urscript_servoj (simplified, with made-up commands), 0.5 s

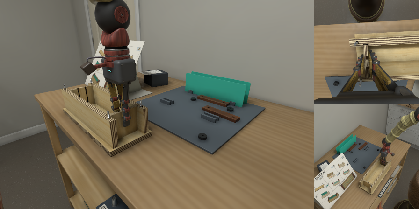R joints 0 13 40 100 0 27 -1, 512 4 73, 0 -1 -100, -3 100 -1, 11. Torso joints 309. Base. Camera 284 -418 325, 59 70 -40, 76 -65 -1
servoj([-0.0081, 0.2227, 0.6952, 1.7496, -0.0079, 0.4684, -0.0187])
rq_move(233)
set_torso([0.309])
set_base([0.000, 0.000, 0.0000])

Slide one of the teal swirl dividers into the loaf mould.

servoj([-0.0082, 0.2212, 0.6981, 1.7524, -0.0150, 0.4638, -0.0122])
rq_move(212)
